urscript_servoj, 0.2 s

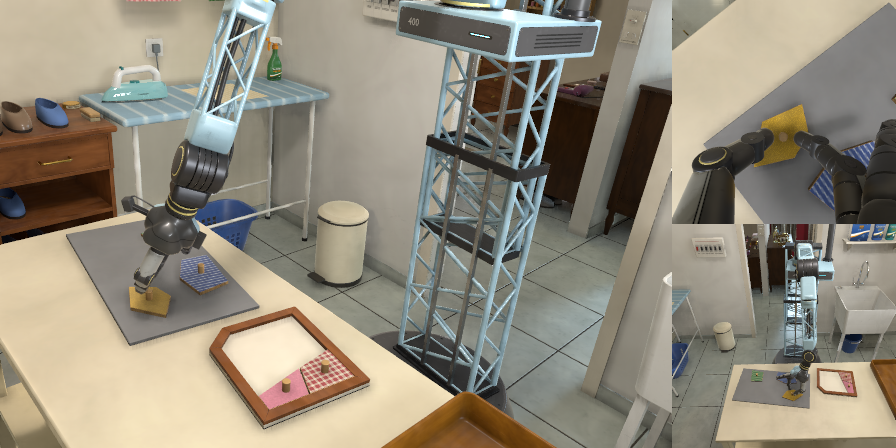R joints -3 81 5 77 104 -25 27, 847 -21 71, 27 -33 -91, -69 -72 6, 26, tips 0 -26 176, 30 123 159, 0 23 178, -30 123 159. Torso joints 894. Camera 1191 1010 702, -56 -71 -43, -81 59 7
servoj([-0.0447, 1.4130, 0.0787, 1.3376, 1.8181, -0.4374, 0.4643])
rq_move(212)
set_thumb([0.000, -0.026, 0.176])
set_index([0.030, 0.123, 0.159])
set_middle([0.000, 0.023, 0.178])
set_ring([-0.030, 0.123, 0.159])
set_torso([0.894])

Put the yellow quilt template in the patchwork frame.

servoj([-0.0484, 1.4155, 0.0740, 1.3359, 1.8130, -0.4338, 0.4737])
rq_move(211)
set_index([0.030, 0.125, 0.156])
set_middle([0.000, 0.024, 0.178])
set_ring([-0.030, 0.125, 0.157])
